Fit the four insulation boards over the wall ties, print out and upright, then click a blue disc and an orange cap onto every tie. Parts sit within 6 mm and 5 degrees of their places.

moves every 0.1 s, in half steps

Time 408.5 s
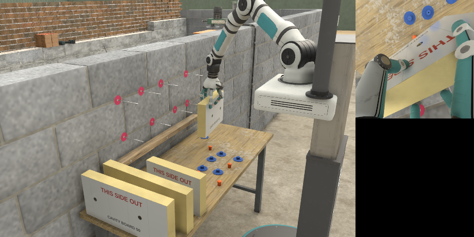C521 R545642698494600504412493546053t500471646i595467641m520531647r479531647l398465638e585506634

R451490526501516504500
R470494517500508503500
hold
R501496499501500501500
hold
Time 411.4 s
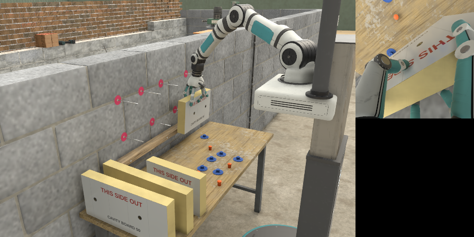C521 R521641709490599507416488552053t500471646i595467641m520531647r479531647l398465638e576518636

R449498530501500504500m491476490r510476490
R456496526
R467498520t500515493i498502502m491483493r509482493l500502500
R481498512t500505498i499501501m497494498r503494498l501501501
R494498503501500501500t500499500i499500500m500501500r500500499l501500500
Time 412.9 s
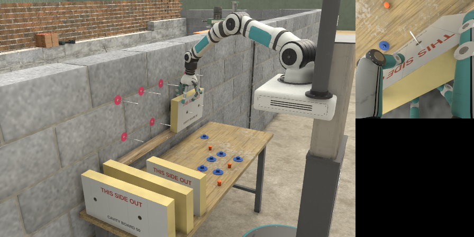C521 R512638714488599508416486552074t500456646i609464633m527537646r473537646l390463631e572527638

R519444494i504499496m502503500r498503500
R530454491501500499500l498500498
R547466487503500500500i506498494
R565478482503502500500t500499500i504499496l498499498
R575494478504502502500l497499497
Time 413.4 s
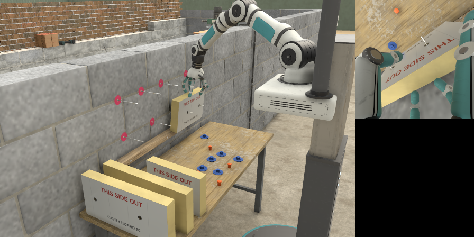C521 R523629711488599510416484553080t500452646i609464633m528539646r472539646l389464631e578512635

R573512476508500503500i504499496
R559528481513500505500i504499496l498499498
R543538488515498505500i504499496
R529548496518498505500
R520558504522498507500
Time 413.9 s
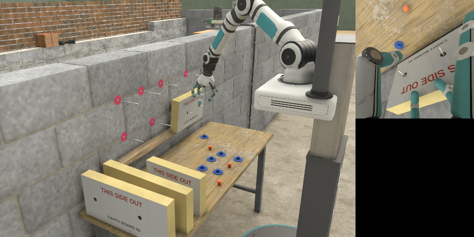C521 R535639709483596523417473549081t500452646i609465633m528539646r472539646l387463629e584505633

R511566506524498508500
R505572506524498508500
R503576506524496508500
R501576504522494509500
R503574506521494511500
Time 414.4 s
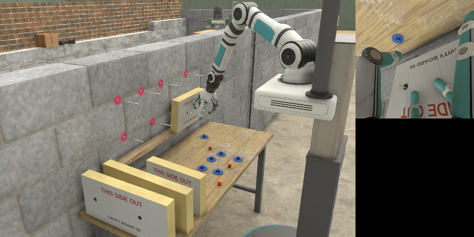C521 R536659711474587542418458538081t500452646i609465633m528539646r472539646l387463629e580516638

R504570504522494512500
R501562504521492514500
R498554504518492514500
R490540509512496510500
R480528513507498505500
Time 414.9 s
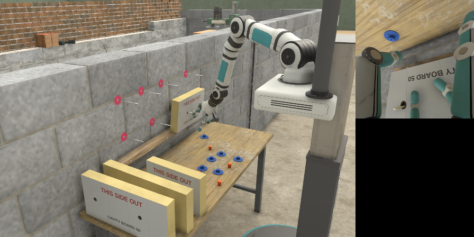C521 R534673714463577552421444527081t500452646i609465633m528539646r472539646l387463629e579531644

R465512521
R456502526
R458496525
R467496520
R475498514
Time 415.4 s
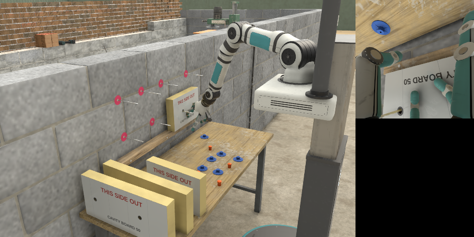C521 R524674720463577553421444526080t500452646i609465633m528539646r472539646l387463629e575538644

R481498509
R488498505
R496496501501500501500
hold
hold
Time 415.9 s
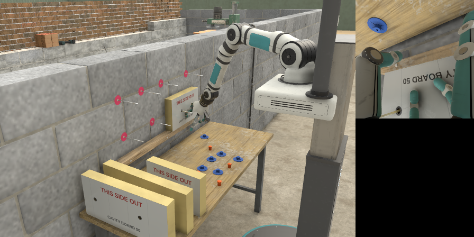C521 R522674721463576553422444526078t500452646i609465633m528537646r472537646l387463629e574539643

R525498486t500502500m499500501r501501501
R551498467t500503499m498499500r502499500l501500501
R565500449497502500500t500511497i502499498m494492498r506492498l503501502
R561504439493502501500t500519495i499500501m490486496r511486496l506502505
R545510421484506501500t500498501i502499498m501501500r499501500l499500499
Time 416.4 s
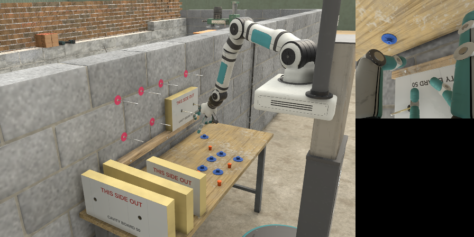C521 R535675710463578551422444529055t500466643i608465634m521529644r479529644l391464632e578533644

R526516403477510502500i504499496m504506502r496506502
R513518390473512500500i504499497
R508514387472512499500i504499496m503504501
R502510387470514500500
R495506388470516497500i503499497
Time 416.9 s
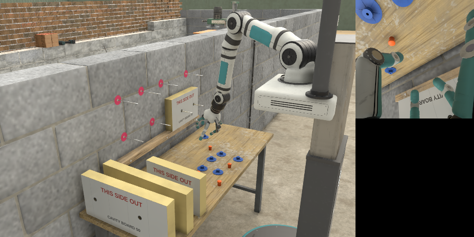C521 R537680680468589534427454551076t500454646i611464630m527537647r473537647l387463629e574526639

R489504388469518496500
R484498387472520496500
R475492390473522495500
R465486394475522493500
R455484398479522492500
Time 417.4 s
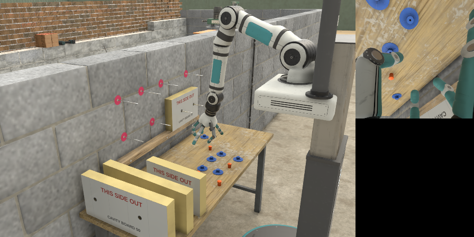C521 R531678650478596517438473574076t500454646i613463629m527537647r473537647l387463629e563519626

R448480401482520492500
R442478404483520494500
R439476407486522494500
R440476408489522494500
R440476408490520495500
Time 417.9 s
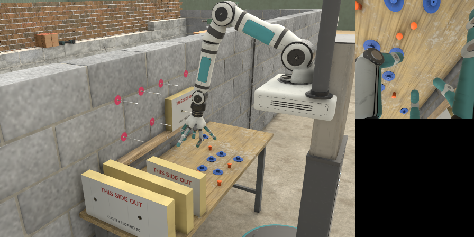C521 R515673625487599508453487587076t500454646i613463629m527537647r473537647l387463629e553514608

R442476407492520494500
R442474404492520494500
R446474403492520494500
R451474402493520495500
R455476400493522495500
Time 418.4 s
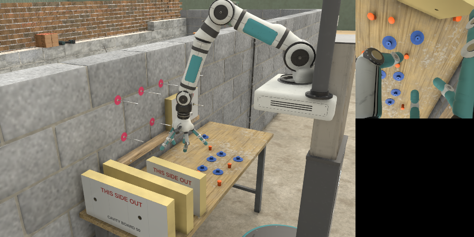C521 R500666599494600504470495595076t500454646i613463629m527537647r473537647l387463629e547511589

R458476400495522494500
R461478398495522494500
R462478396496522496500
R464480395496524496500
R464480395497526494500
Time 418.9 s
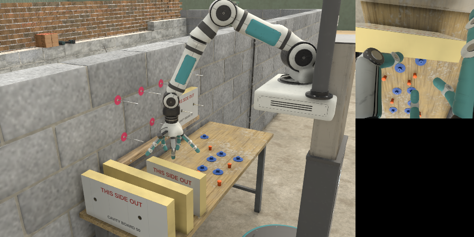C521 R489661571500600501491499600076t500454646i613463629m527537647r473537647l387463629e544511572

R462480396499526496500
R462480396497526497500
R461480398499528499500
R461480398500528500500
R462480396500528500500
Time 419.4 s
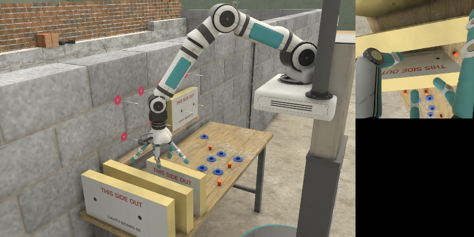C521 R479656543502600501517499599076t500454646i613463629m527537647r473537647l387463629e543516556

R462478396499528501500
R465478397499528501500
R466478395500530503500
R471482394500530503500
R475488396500528503500
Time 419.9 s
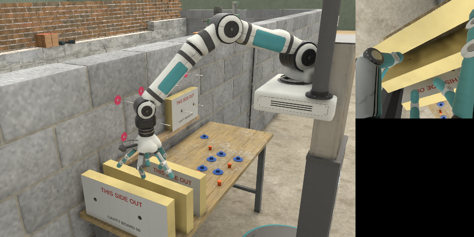C521 R469652514501600501543499590076t500454646i613463629m527537647r473537647l387463629e543524543

R483502416498522504500
R491518440498516504500
R497516470499510501500
hold
hold
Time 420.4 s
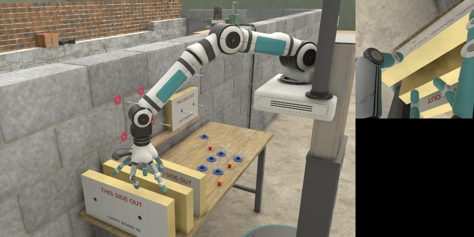C521 R467654503500600500552500585076t500454646i613463629m527537647r473537647l387463629e543532536

hold
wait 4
R504496502
hold
hold
hold
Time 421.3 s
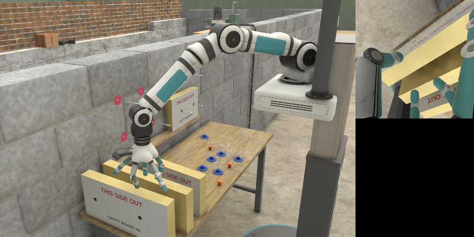C521 R467654503500600500552500585076t500454646i613463629m527537647r473537647l387463629e543531536

R499522501
R496546504
R498558504
R499552501
R501548501
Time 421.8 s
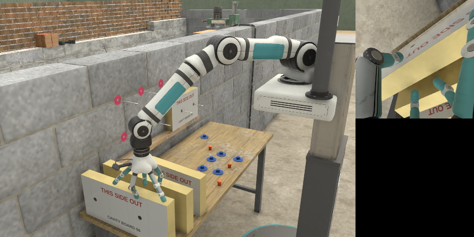C521 R466667504500600500552500585076t500454646i613463629m527537647r473537647l387463629e541541536

R503544503t500501500m499498500r501498500
R503542503t500505500m497496500r503495500
R501538501t500508500m495493500r505493500
R503522500t500510500m494491500r507491500
R503506500t500511500m493491500r507491500
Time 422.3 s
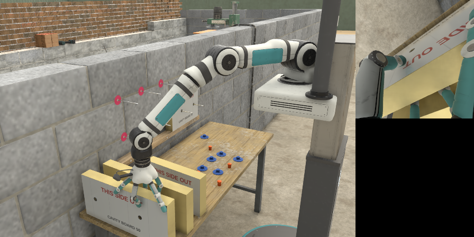C521 R465676504500600500552500585059t500463646i613463629m522531647r478530647l387463629e540551536

Rt500506500m497496500r503496500
Rt500503499i498501502m497496498r503496498l502501502
Rt500510494i494502505m493490494r507490494l506503505
Rt500519490m489484491r512483491
Rt500519490i494503505m489484491r511483491l506503505
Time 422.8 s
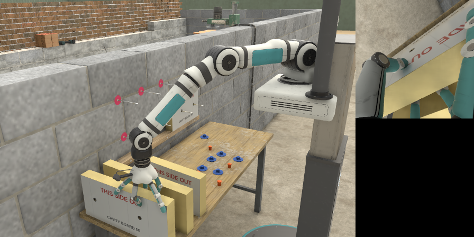C521 R465676504500600500552500585051t500468645i611463631m519529646r481529646l390463631e540551536

R503492500t500520491i494503505m489482492r512481491l506503505
R503474500r511481491
R503452500i494503505l506503505
R501430501i494503505m490481491l506503505
R500416503499500501500
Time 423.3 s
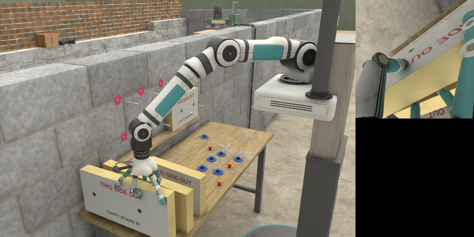C521 R465666504500600500552500585051t500469645i607464633m519529646r481529646l393464633e541543536

R498398504497498503500
R500388506496494501500i494503505r510480491l506503505
R502382511496490501500
R506384519496488501500
R509386530496484504500i494504505l506504504
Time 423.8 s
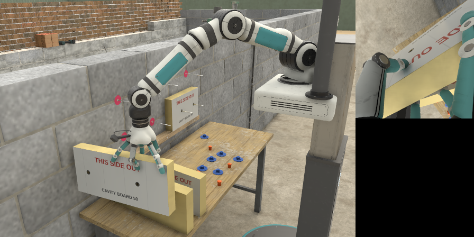C521 R465636507499600495545505589051t500469645i605464635m519529646r481529646l395464635e546520540

R515394543496480504500
R524414565498474504500
R533438584503468503500
R535466598506464503500i494504504m490480491r509479491
R536486605508462503500
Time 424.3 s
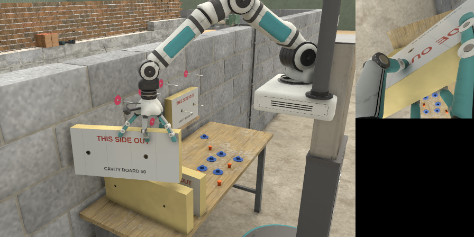C521 R472620527497600495518505598051t500469645i604464636m519529646r481529646l397464636e554500551

R538500609510464502500
R536504608508464500500i494504504
R535504609507466499500
R535502609507468496500
R533498610506470497500
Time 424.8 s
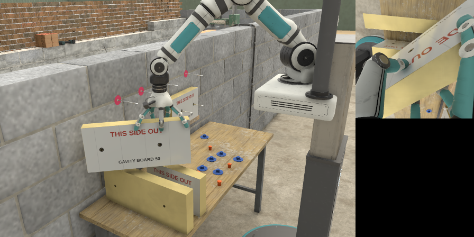C521 R481621557500600501486499599051t500469645i601465637m519529646r481529646l397464636e559492563

R533496610504472496500i497503503m491479490r509478490
R532492612503474497500
R532492609503474497500
R531492605501472499500i495504504
R531492602500472500500
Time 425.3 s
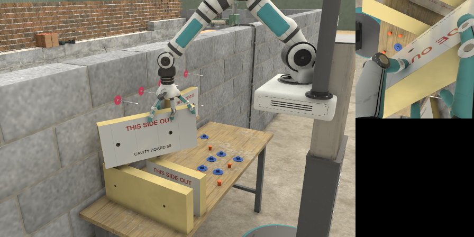C521 R489620586502600502461498592051t500469645i602465637m519529646r481529646l397464636e562489575

R530492600500474503500
R528492596500474503500
R529494590501474504500
R529494588503472506500i494504504m491478490r508478490
R529496585504472507500
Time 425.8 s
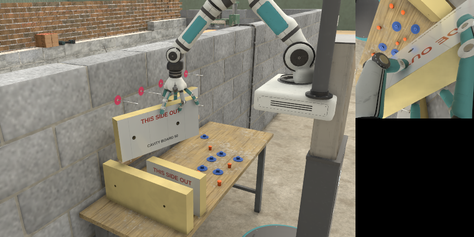C521 R496619611498600503439496579051t500469645i601465637m519529646r481529646l397464636e567486586

R527496583504472507500
R528498580505472509500
R528500580505472509500
R523502582508472509500
R518506581508474509500
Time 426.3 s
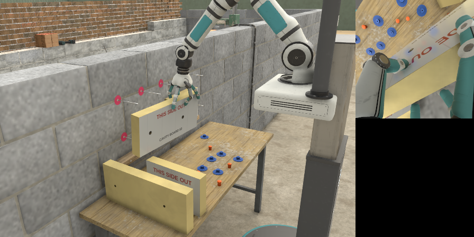C521 R502620633489599507421487560051t500469645i600465637m519529646r481529646l397464636e572485595

R507512570507478507500
R495516556505484506500
R494512532
R499502511501498501500i496504503m492478490r507477491
hold
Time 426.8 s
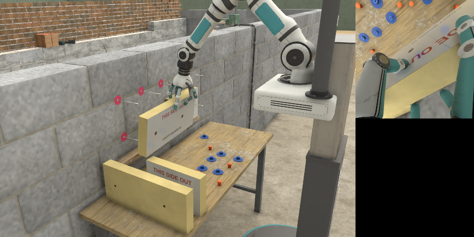C521 R501623643486599509416483552051t500469645i600465638m519529646r481529646l397464636e571488601

hold
hold
hold
R494516505496500501500
R488534508491500502500
R490546509
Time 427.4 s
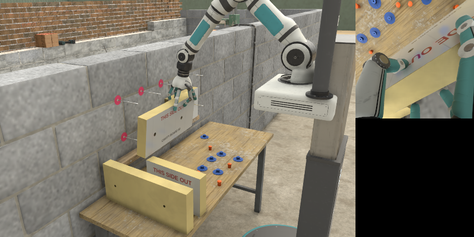C521 R499627644486599507416484552051t500469645i600465638m519529646r481529647l397464636e569491603

R491548508497500503500
R496550504
R497550503
R496538504499500501500
R491524508
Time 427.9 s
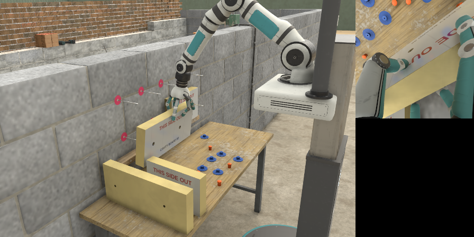C521 R497640645485599505416485553051t500469645i600465638m519529646r481529647l397464636e562500607

R488508511
R485500511
R485496511
R487498509
hold
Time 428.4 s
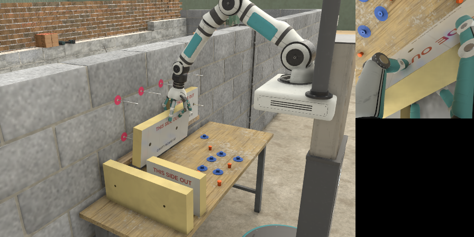C521 R493642648485599505416485553051t500469645i600465638m519529646r481529647l397464636e560504609

Ri497504503m493478490r506477490
R503496500
hold
R499496501
R485496511497500500500
R468496521497500497500
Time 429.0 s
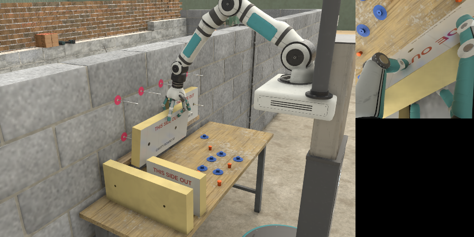C521 R491641649485599505416485553051t500469645i601465637m520529646r480529647l397464636e559505609

R459496529497500497500
R456494529497500497500
R461494528
R465494524497500500500
R468496521
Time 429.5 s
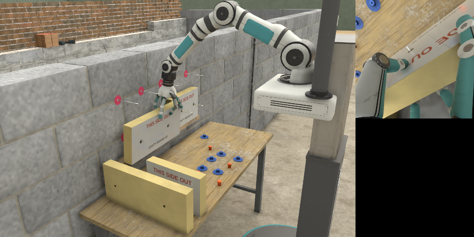C521 R480641656489599503416489553051t500469645i601465637m520529646r480529647l397464636e555515612

R474498519500500500500t500514494i497503503m495483493r505482493l502503502
R485498511t500505498i499501501m498494498r502494498l501501501
Rt500499500i499500500m500501500r499500500l500500501
Ri499501500r499500500l501500500
Rt500499500m501500500r499500500l501501500
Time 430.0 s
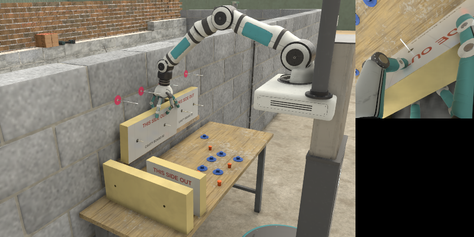C521 R476641659489599503416489553055t500467645i601464637m520531647r480531647l396463635e553518613

Rm501500500r499500500l500501500
Rt500497500i500501501m502501500r498501500l500501500
Rt500494500i504500499m504503499r496503499
Rt500494501i509500495m505503499r496503499l494500497
Ri509500494m503501499l495501498
R503494500t500497501i507499495m502501500l493499495
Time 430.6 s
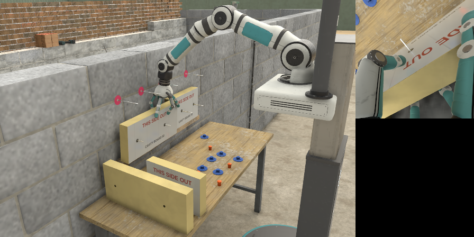C521 R476641659489599503416489553066t500461646i608464633m524534646r476534646l392464633e553518613

R504472499t500494500m502503500r497503500l495499497
R507450499t500492500i502499498m504505500r496505500
R512448495503500503500l500501500
R517460489505500506500i502499498l499500500
R522476480509498510500
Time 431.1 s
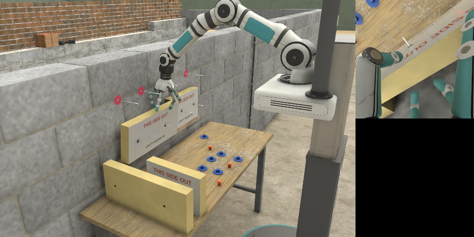C521 R478632657486599505416486553079t500453646i611464631m528538646r472539646l389464630e557510611

R525488474512498516500
R528498466513498518500i501500499
R533502462513498518500
R533508456512498519500
R533512451512496519500
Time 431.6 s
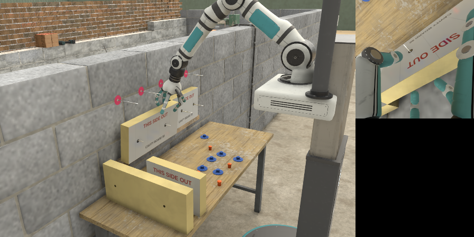C521 R484631648471594516419467548080t500452646i611464631m528539646r472539646l387463629e563497604

R529518446509496519500
R525524444508496517500i502499498
R514538447506498516500
R502552449502498514500
R487572453498500510500i501500499
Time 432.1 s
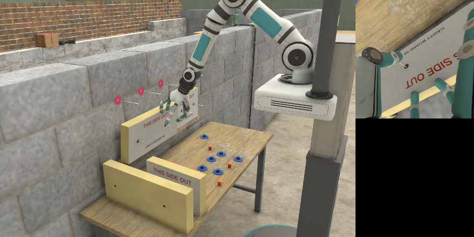C521 R488640634456587521424451543080t500452646i612463629m528539646r472539646l387463629e561497599

R477588454497502508500
R469594455495504507500
R471594456494504505500
R471586459494506505500
R472576466494506505500i502499498
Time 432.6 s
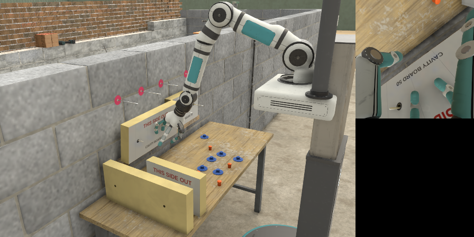C521 R480665622452586519429449548080t500452646i611464631m528539646r472539646l387463629e546516597

R472554482496504504500
R472534499
R464514517i501500499
R458504528
R459496529
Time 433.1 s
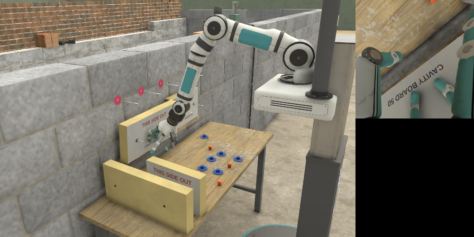C521 R470674623451585519430449550080t500452646i612463630m528539646r472539646l387463629e542528598

R468496524
R474496519r500500501
R482498513
R491498508i502499498
Rm500502501
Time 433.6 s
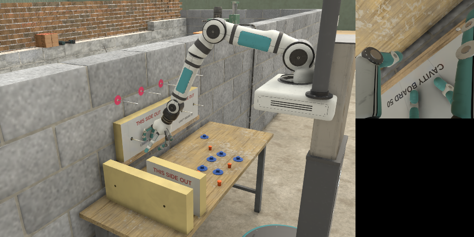C521 R464674627451585519430449550077t500452646i611464631m529536646r472536647l387463629e541531599

Rr500503500
Ri501500499m499504501r500504500
R500496500t500501500m498502500r501502500
R520496487497502500500t500502500m497500500r503499500
R539496472496504498500t500508499i499501501m494495499r506495499l503501503
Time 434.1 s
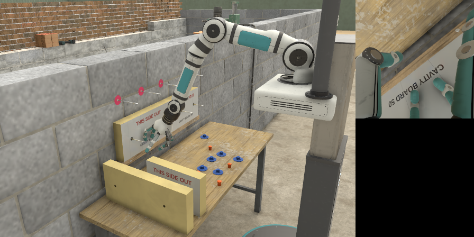C521 R467674625451585518431449551076t500454646i611464631m527537646r473536647l387463629e542530599

R541492462490510498500t500514497i496501503m492489497r508489497l506502505
R529486460483520496500t500499500i503499497m501501500r499502500l500500499
R519484461478526493500i504499496
R512484462478528493500t500492502i507498493
R512482462478530493500i504499496l498499499
